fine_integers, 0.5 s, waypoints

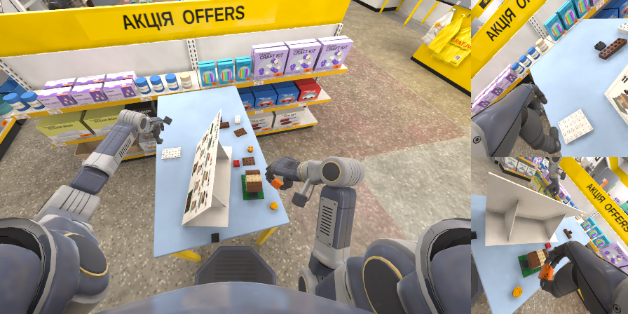R 359 -142 974, 0 0 -100, 71 70 0, 27, tips 15 26 125, 24 68 125, 6 68 124, -10 43 56, -22 42 51. L 639 347 895, 0 0 -100, -99 -14 0, 34, tips 15 -13 109, 15 -80 110, 6 -44 74, -10 -40 66, -21 -39 60. Base. Head 0 56. Camera 104 1 1512, 56 0 -83, 0 -100 0
35865,-14153,97388,12101,28989,26,2661,1481,2621,12465,2357,6752,12480,626,6812,12431,-1035,4264,5601,-2200,4189,5112,63893,34719,89525,23746,-20522,1,3373,1547,-1322,10914,1530,-8012,10977,641,-4379,7387,-989,-4013,6593,-2124,-3905,5955,0,0,0,10,9766

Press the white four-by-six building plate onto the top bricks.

35858,-14153,97395,12100,28991,40,1194,1627,4232,12043,2247,5865,12231,601,6127,12181,-1055,4292,5575,-2135,4108,5079,63094,34578,80341,23859,-20442,92,3338,1540,-1306,10910,1511,-8013,10970,642,-4332,7359,-998,-4021,6603,-2040,-3896,5888,-3,-23,1,10,9760
